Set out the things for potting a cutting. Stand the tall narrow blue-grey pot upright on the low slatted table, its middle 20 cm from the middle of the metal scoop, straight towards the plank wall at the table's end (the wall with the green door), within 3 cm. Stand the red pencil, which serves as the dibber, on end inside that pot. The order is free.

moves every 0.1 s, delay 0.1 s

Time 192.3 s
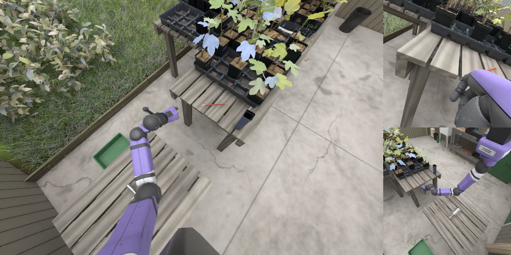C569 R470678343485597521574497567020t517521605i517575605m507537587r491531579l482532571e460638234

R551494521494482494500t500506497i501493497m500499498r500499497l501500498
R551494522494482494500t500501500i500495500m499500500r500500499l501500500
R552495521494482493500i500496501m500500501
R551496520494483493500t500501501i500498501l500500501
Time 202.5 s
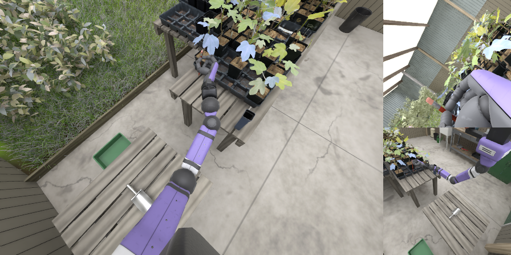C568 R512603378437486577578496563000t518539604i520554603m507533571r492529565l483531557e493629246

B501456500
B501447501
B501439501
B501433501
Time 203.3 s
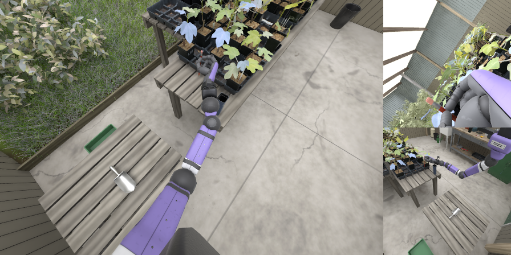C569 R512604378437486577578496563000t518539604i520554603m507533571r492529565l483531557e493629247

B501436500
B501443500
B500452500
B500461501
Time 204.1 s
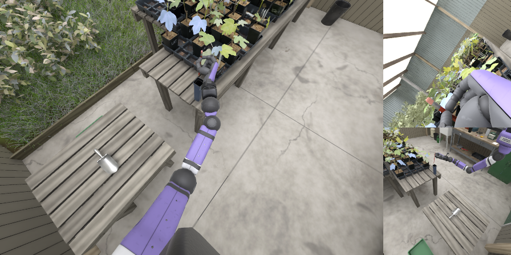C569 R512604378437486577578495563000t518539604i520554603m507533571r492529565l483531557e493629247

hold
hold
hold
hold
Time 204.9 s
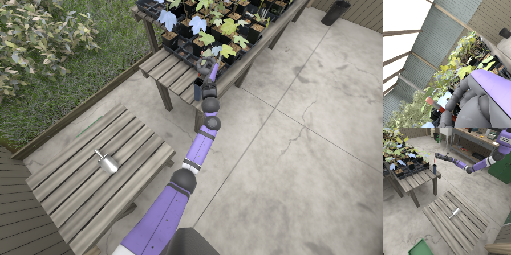C569 R512605378437488577578499563000t518539604i520554603m507533571r492529565l483531557e493629246

R504525500495500502500
R502529499
R501534499499500500500
R501536499
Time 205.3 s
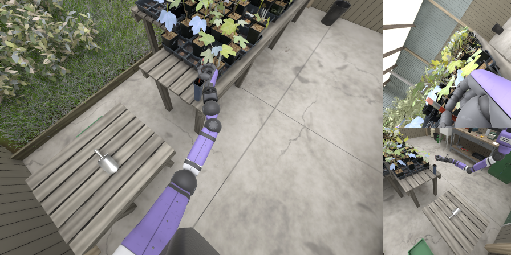C569 R514616378438491578578505563000t518539604i520554603m507533571r492529565l483531557e493629245

R502537499
R502536499
R502535499
R501533499
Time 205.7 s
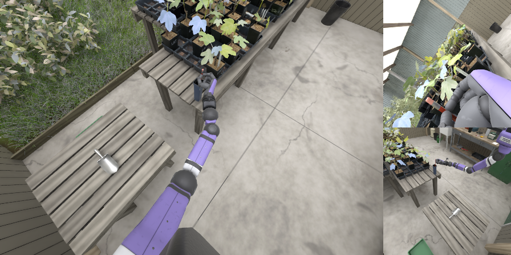C569 R515631378438492578578505563000t518539604i520554603m507533571r492529565l483531557e494629245

R501527499
R501521499
R501513500
R501508500
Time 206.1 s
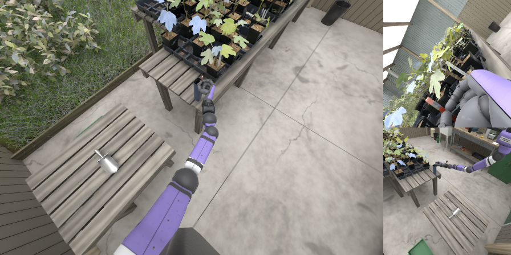C569 R515641377438492578578505563000t518539604i520554603m507533571r492529565l483531557e495628247

R500503500
hold
hold
hold
Rt500501499i501498498r500500499
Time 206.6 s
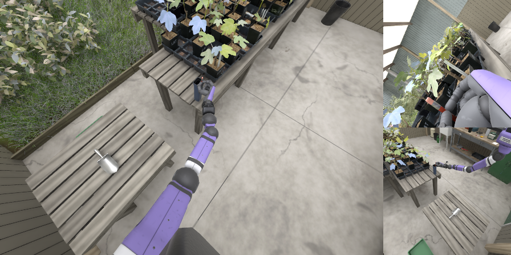C569 R515642377438492578578505563000t518539604i520554603m507533571r492529565l483531557e495627247

Rt500500499i500499500r500500499l501500500
Rt500498500i500501500r499500500l499500500
Rt500497501i499503501r499500500l499500500
Rt500496502i499504501r500500499l500500501
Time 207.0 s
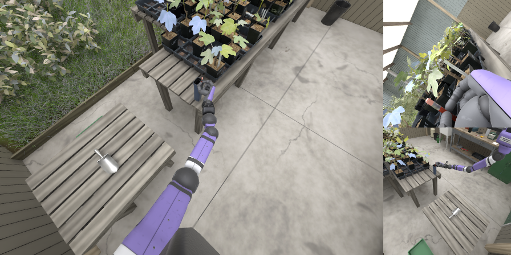C569 R515642377438492578578505563000t518538604i519555603m507533571r492529565l483531557e495627247

Rt500493501i499508501m500501503r500500503l501500503
Rt500496500i499507501m500499507r500501505l500501505
Rm500501506r500501505l500500505
Rt500500499m500502510l500501508
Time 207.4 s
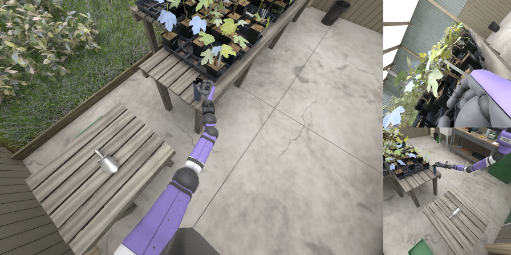C569 R515642377438492578578505563001t518532605i518563604m507533575r492529569l482531561e495627247

Rm500503508r500501503l500501505
Rm500502507r499501503l500501505
R501499499r499501503l500501504
R502497498m500501503r499501503l500501502
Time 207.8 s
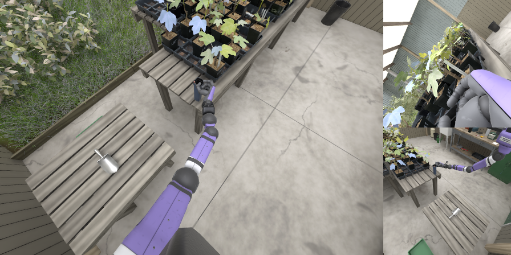C569 R515642377438492578578505563003t518532604i518564605m507535584r492531574l482531567e495627247

R504495496499500499500r500501503l500501502
R505493496497499498500r500500502l500501502
R506492495495497496500
R507491496493496493500
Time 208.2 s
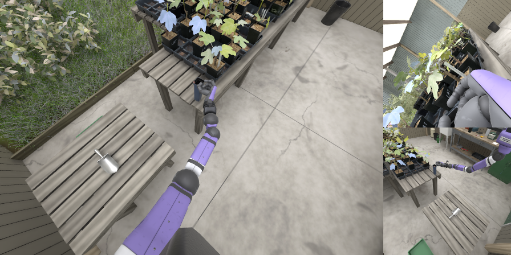C569 R517640376437495577577505563003t518532604i518564605m507536587r491532577l481532569e495628246

R507491496491495490500
R507492496489494488500l501500501
R508493496488492486500
R508494496488492485500
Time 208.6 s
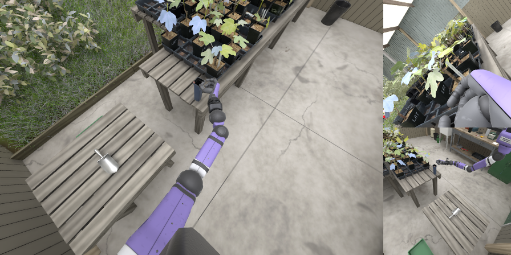C569 R519638374432514572573504568003t518532604i518564605m507536587r491531578l482533570e499627245

R508494497488492485500
R507495497488492485500
R508494497489492485500
R508494497490493486500
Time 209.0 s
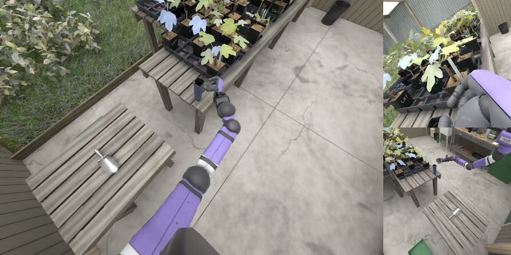C569 R522636372430539560566501575003t518532604i518564605m507536587r491531578l482532570e505622248

R505496497492494489500
R504497498494496491500
R503498499496497494500
R502498499
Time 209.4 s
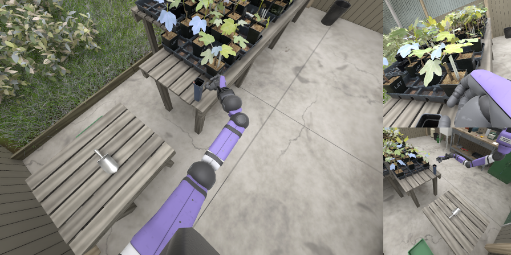C569 R525635370434555550560500580003t518532604i518564605m507536587r491531578l482532570e509617252

R500499500499499499500
hold
hold
R500500500
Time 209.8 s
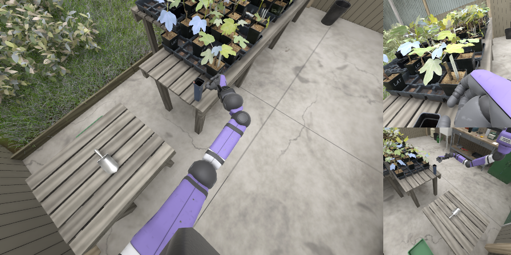C569 R525635370434557548559500581003t518532604i518564605m507536587r491531578l482532570e510616253

hold
Rt500497504i499504506m499502504r500500501
Rt500488511i499517513m498512518r499504514l500501506
Rt501472517i501531515m497539534r497523535l497511523
Rt500468514i503531509m498560531r496555541l492539534
Rt500473507i504524501m499551518r497569526l490560524
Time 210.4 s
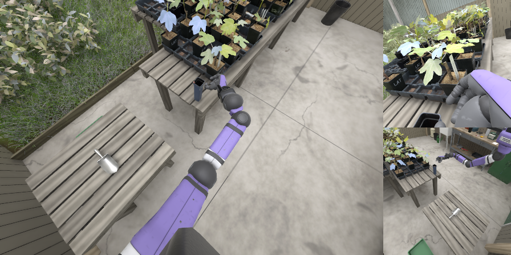C569 R525635370434557548559500581029t518520615i517580618m505549606r490536594l481534578e510616253

Rt499482501m501533503r499551508l493553508
Rm501515499r500523498l497533495
Rt498495500m500507499r500508498l500514495
R500501500t497505500i500496501m500496500r500500499l500498501
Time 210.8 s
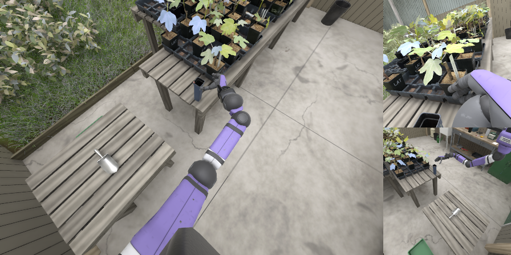C569 R525635370434557549559500581093t518491622i521603619m504602623r487602621l472594602e510616253

R497505502t498513500i500489503m500488500r500491499l500491504
R494510505m500488500
R489517509t499511500m500489500r500491499l500496502
R486522512t499504500i500492502m500495500r500492499l500498501
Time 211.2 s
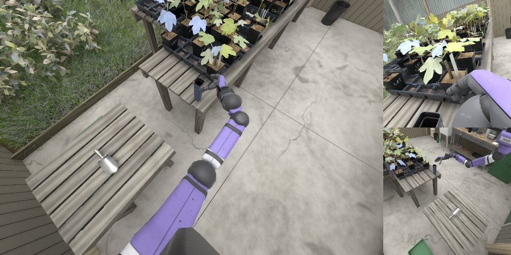C569 R524637371434557548559500581079t516501622i521595621m504594623r487596620l472590604e509616253

R484526513t500503500m500496500r500496500
R483527513t500502500r500496500
R484525512t500502500
R486521510t500501500
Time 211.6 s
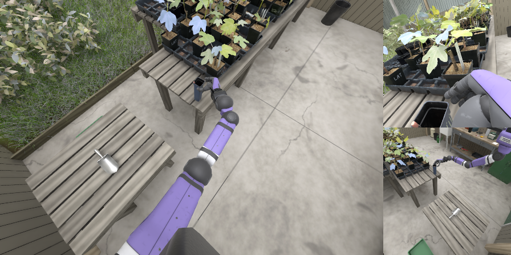C569 R518647376434557548559500581067t515506622i521587623m504588623r487589619l472588605e505617255

R491515507t500505500i500497500m500497500
R495509504t500501500i500501500m500499500
R498505502t500506500i500498500m500498500
Rt500498500i500502500m500501500
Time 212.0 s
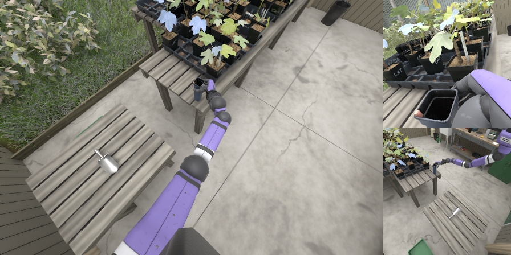C569 R513653379434557548559500581061t515510622i521585623m504586623r487588619l472588605e503616257

Rt500498500
Rt500501500i500498500m500496500r500496500l501496501
Rt500504500m500495500r500495500
Rm500495500r500495500
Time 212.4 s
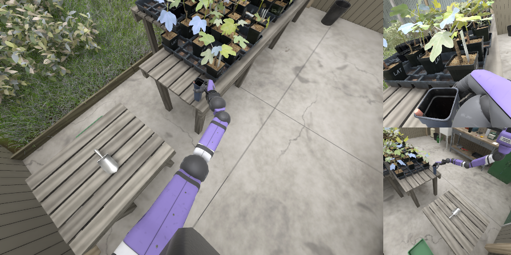C569 R513654379434557548559500581060t515510622i521585623m504585623r487586619l472586605e503616258

Rt500503500i500497500m500495500r500495500
Ri500497500m500495500r500495500
Rt500502500m500495500r500495500
Rt500502500i500498500m500495500r500495500l500504499
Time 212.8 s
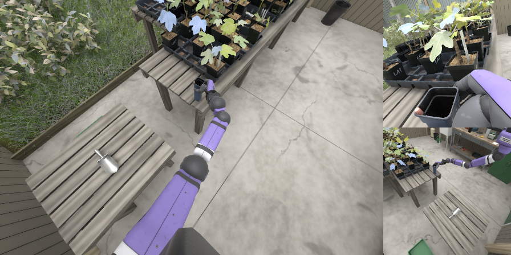C569 R513654379434557548559500581051t515514622i521581623m504578623r487580619l473584606e503616258

Rt500503500i500498500m500495500r500495500
Rt500499500i500498500m500500499r500495500
Rm500501500r500495500
Ri500498500r500501500
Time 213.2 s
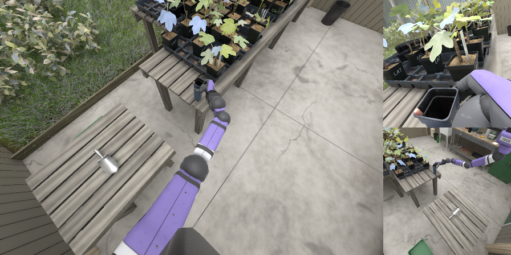C569 R513654379434557548559500581050t515513622i521579623m504576623r487574619l473588605e503616258

Ri500498500r500501500
hold
Ri500496500
Ri500493500
Ri500492500
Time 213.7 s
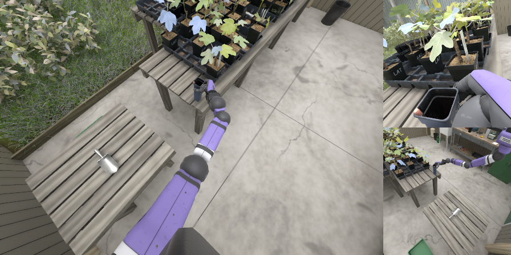C569 R513654379434557548559500581049t515513622i521576623m504577623r487575620l472588605e503616258

Rt500506499i500497499m500498499r500499500
Rt500512498i500496499m500497499
Rt501517497i500494499m500496499r500498500
Rt501514497i500492499
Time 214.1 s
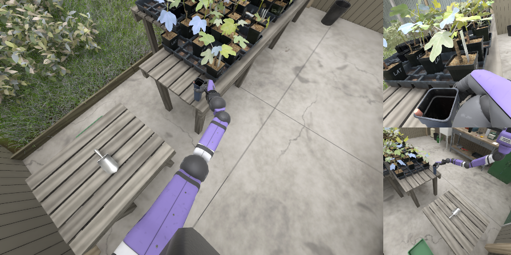C569 R513654379434557548559500581046t515515622i521575623m504576623r487575620l472588605e503616258

Rt501513498i500491499m500496499r500497499
Rt501512498
hold
hold
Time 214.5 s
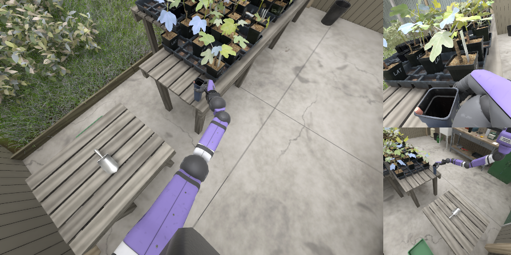C569 R513654379434557548559500581044t516516622i521575623m504575622r487574619l472588605e503616258

R500498500
R500496500
R500492500
R499488499500499500500
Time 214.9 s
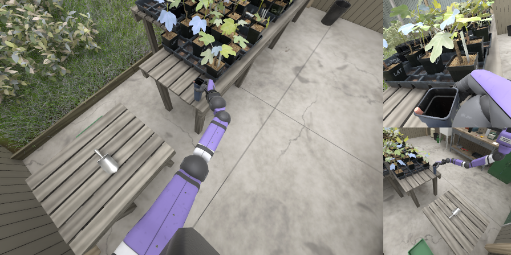C569 R513653379434557548559500581044t516516622i521575623m504575622r487574619l472588605e503616257

R494485496500498500500
R488484491500497500500
R478488484500495500500
R470492478500493500500
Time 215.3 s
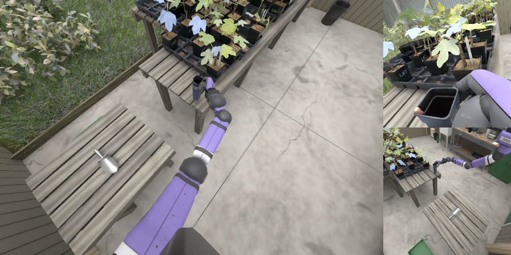C569 R510647377433557547557500582044t516516622i521575623m504575622r487574619l472588605e502618256

R461498471500490500500
R456503466500489500500
R453506464500488500500
R452506464500488501500t499512498r501499500
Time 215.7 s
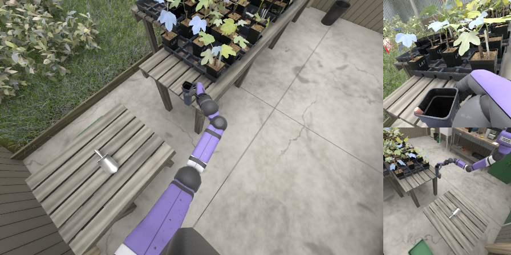C569 R494647365427558538546500589044t516516622i521575623m504575622r487574619l472588605e497626248

R452506464500488501500
R453506464500488500500
R453507463500488500500
R453506464500488500500
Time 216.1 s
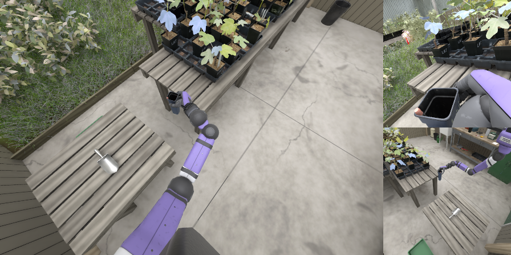C569 R475649350422558526531500595044t515516622i521575623m504575622r488575619l473588605e490633239

R452506464500488501500
R453505464500489501500
R453506464500489500500
R453506464500488500500
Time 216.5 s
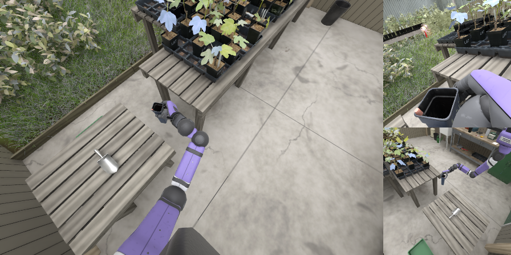C569 R456652335419557514516500599044t515516622i521575623m504575622r488575619l473588605e483639231

R452506465500488500500
R453505465500488501500
R452506464499488500500
R453506464500489500500t501512498m500497500r500498500
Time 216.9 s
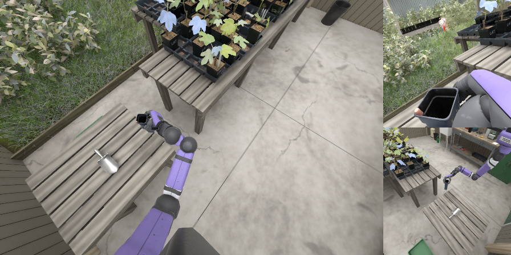C569 R436654320418557500500500600044t515516622i521575623m504575622r488575619l473588604e477642223

R453506465500489500500
R453506464500489501500
R453506465500488501500
R453506464500488500500
